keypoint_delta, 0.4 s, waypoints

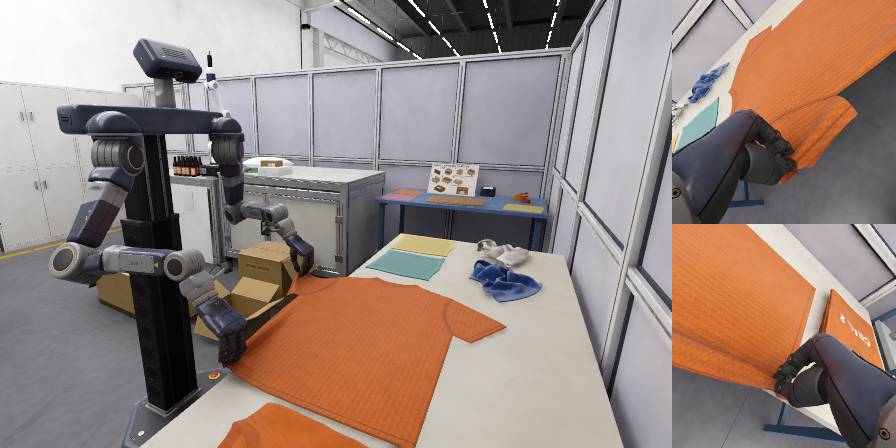R -236 504 733, 1 100 0, 89 0 -45, 0, tips 13 41 124, 21 52 126, 6 53 126, -13 47 121, -27 49 109. L -125 506 1228, 0 100 -1, -89 0 45, 0, tips 16 -38 125, 22 -51 126, 5 -49 126, -12 -47 122, -28 -49 109. Base. Camera 1346, 0 25 97, 100 -1 0

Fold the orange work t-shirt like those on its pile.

R505503498499500501499500501t507537479i498478489m499488494r500501500l500501500 L505502498499500501499501501t505461479i497521489m500512493r500499500l500499500 B503500500
